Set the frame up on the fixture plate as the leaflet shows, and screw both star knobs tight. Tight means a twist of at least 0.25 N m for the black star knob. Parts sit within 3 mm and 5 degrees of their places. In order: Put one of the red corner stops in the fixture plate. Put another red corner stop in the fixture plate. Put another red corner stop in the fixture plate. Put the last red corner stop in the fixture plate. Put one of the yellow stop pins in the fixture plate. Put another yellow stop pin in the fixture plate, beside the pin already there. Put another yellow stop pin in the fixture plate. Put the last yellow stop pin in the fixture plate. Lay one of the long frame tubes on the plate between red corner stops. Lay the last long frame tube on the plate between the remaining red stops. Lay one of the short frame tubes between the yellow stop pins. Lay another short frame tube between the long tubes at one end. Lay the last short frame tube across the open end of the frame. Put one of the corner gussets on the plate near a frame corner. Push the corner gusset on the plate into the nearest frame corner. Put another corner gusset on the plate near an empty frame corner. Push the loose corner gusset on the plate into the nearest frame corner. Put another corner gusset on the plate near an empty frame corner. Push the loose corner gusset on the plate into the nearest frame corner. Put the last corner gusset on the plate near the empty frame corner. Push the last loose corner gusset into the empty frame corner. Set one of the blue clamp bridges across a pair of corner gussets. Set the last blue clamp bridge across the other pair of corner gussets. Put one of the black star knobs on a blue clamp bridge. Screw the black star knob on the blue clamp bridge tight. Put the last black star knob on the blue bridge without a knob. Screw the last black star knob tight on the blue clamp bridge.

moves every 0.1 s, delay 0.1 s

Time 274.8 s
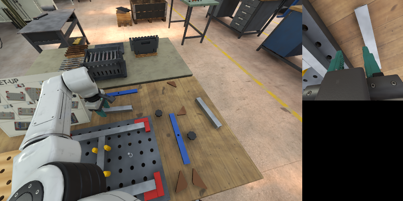C555 R440622320501600499496501600044e474550249 E488555

R497501516501494501500
hold
hold
hold
R509511501
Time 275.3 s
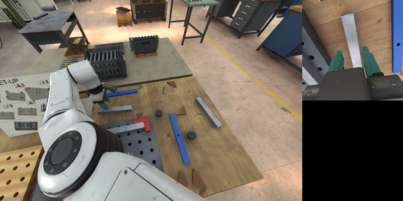C555 R439622327500600500488500599044e476549255 E488555

R517522502
R518531502
R513531502
R508530501
R503525500500500500474
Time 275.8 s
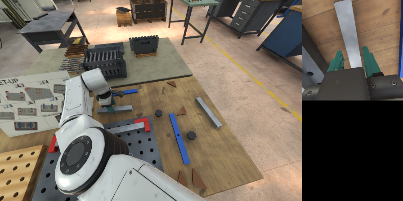C555 R446637328500600500488500599044e479558255 E488555

R500515500
R500506500
hold
hold
hold
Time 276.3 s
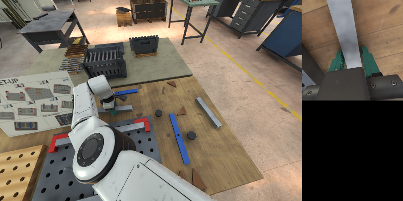C555 R446641328500600500488500599033e480560257 E488555

hold
hold
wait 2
R500482500500503500500
R500463499500506500500e487481488
R497445496500512500500e483473483
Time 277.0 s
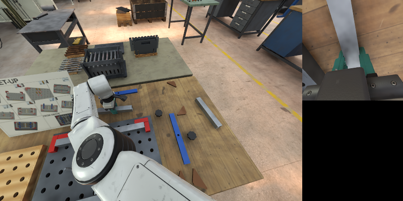C555 R446637328500600500491500600030e478556254 E488555

R495440490500517500500e481470479
R487447476500521500500e480474470
R478461461500523500500e481482460
R471480449500526499500e484492453
R469493444500529499500e487496452
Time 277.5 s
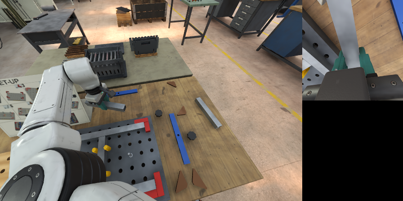C555 R439613316499600500526500597030e468546236 E488555

R468500441499530500500e491498453
R467500441500530500500e494499455
R467501441500530500500e497500457
R467502441500530500500e498499462
R467502441499528500500e500498466
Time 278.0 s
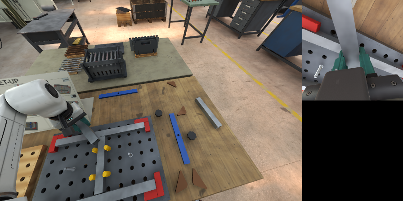C555 R422614284500600500573500568030e466546213 E488555

R467502441499526500500e502498468
R468501442500524500500e502498472
R469501444500522500500e503498476
R473501451500517501500e502499482
R478501461500511501500e502498487
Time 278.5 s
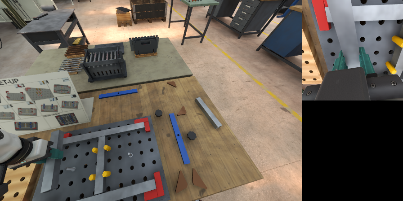C555 R405615254500600500595500530030e467545199 E488555

R487499478500506500500
R496499492
hold
hold
R502507499496500500500
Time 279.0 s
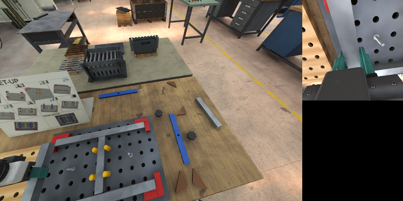C555 R401616246500600500597500523030e467545198 E488555

R504517499493500499500
R503520500494500499500
R501516501
R499509502
R500504505
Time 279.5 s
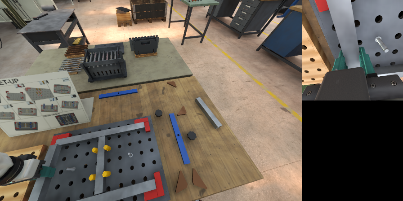C555 R402624246501600493597500523030e467548203 E488555

R500502504502500501500
R500502501504500501500
R500504501505500501500
R500505500505500501500
R500509500
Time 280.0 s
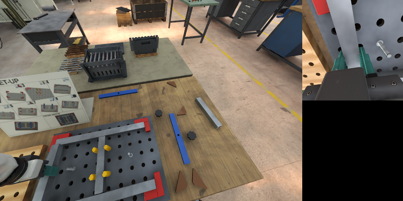C555 R402626246500600498597500522030e468551201 E488555

R499512499
R498510499
R498507499
hold
R500500499
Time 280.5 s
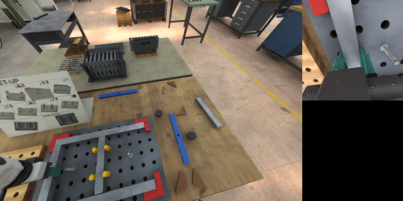C555 R401631246500600500597500523030e469553203 E488555

hold
hold
R500498500
hold
hold
hold
R500500500500500500514
R500500500500500500506
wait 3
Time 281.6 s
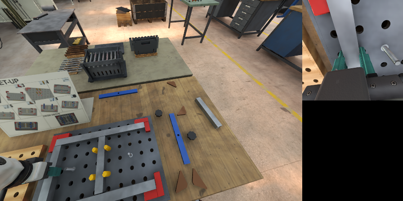C555 R401632246500600500597500523036e469553203 E488555

hold
R501495500500500500508
R500485499
R500475499
R500467499
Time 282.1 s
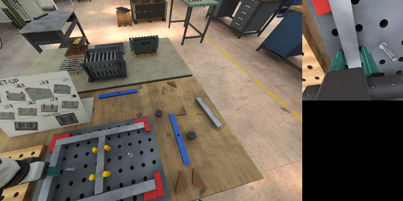C555 R401626246500600500597500523044e468551200 E488555

R500466500
R500471500
R500480500
R501490500
hold
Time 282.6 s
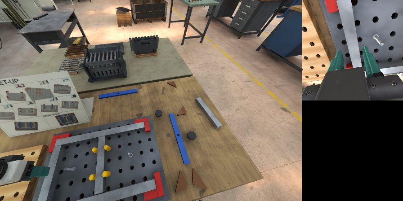C555 R401613246500600500597500523044e467545197 E488555

hold
hold
B502493500
B506479500
B510466500
R501499501 B512458500
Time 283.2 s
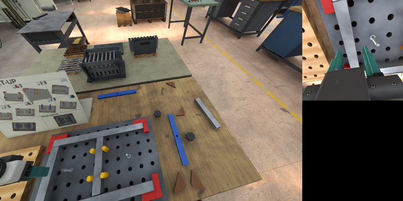C555 R401613246500600500597500523044e469545199 E488555

B512457501
B511463501
B507475500
hold
hold
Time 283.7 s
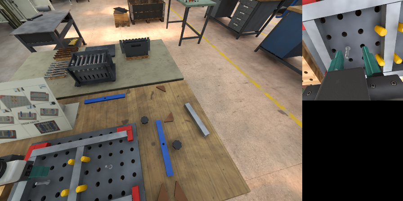C555 R401613246500600500597500523044e467545197 E488555

hold
hold
hold
hold
hold
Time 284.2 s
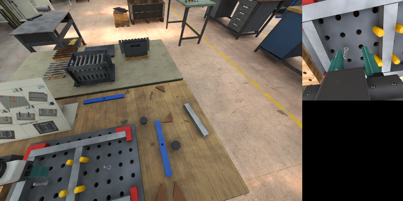C555 R401613246500600500597500523044e467545197 E488555

R522501510
R545502520
R558503525500499500500e507508477
R560503526e506507483
R562503527500499499500e505508489
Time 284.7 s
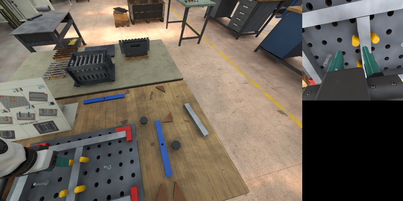C555 R426615257499600500597501524044e470548189 E488555

R563503527500499499500e504509495
R562503527500498499500e502509502
R562504527e501509506
R563504528500499499500e500511510
R562503528500499499500e499511516
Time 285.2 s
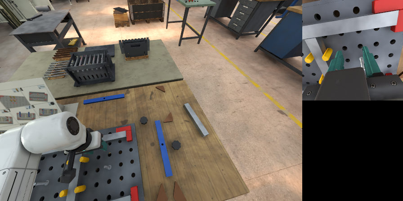C555 R458617272499600500597501526044e471553190 E488555

R562503528500498499500e498511521
R562503527e498511526
R561503527500499500500e499513531
R561503527500498500500e500514536
R561503527e501514540
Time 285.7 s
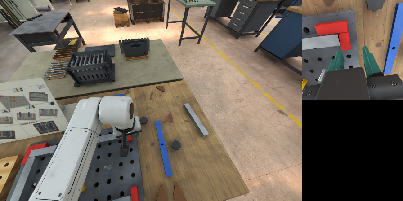C555 R487618286499600500596501529044e470560205 E488555

R562504527500499499500e503514544
R561503527500499499500e507514548
R561503527500498499500e511515551
R561503527e515514554
R562504527501499500500e519514555
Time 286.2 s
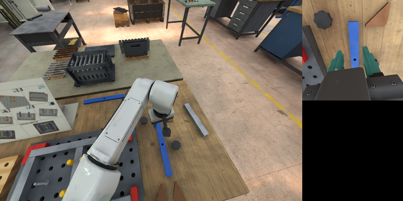C555 R519620300500600499595500532044e475567231 E488555

R561503526501499500500e524512556
R561503527500499500500e528511556
R561503527500499500500e533509555
R561503526e536507552
R556503524501499500500e536505545
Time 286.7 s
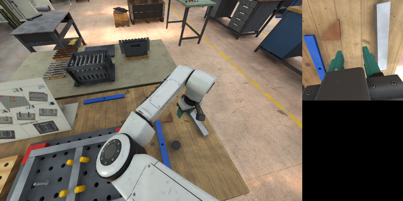C555 R552622315499600499594501533044e490572261 E488555

R548502521e533503537
R528501513e520501521
R509500505
hold
hold
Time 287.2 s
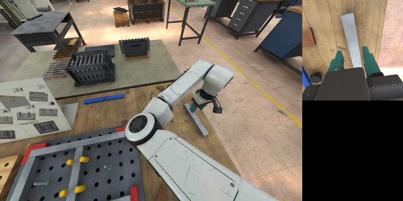C555 R565623321499600500594500534044e499573272 E488555

R503511491500500499500
R506522483
R507529483
R504531488
R502530494e502512491
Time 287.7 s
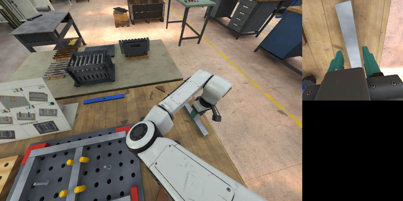C555 R567636314500600500594500534044e500580266 E488555

R501526498500500500474e502508495
R500515500
R500505499
R500500500
hold
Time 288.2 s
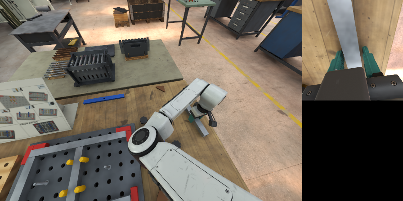C555 R567641314500600500594500534034e501582265 E488555

hold
hold
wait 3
R499486499
R495473497
R483470490
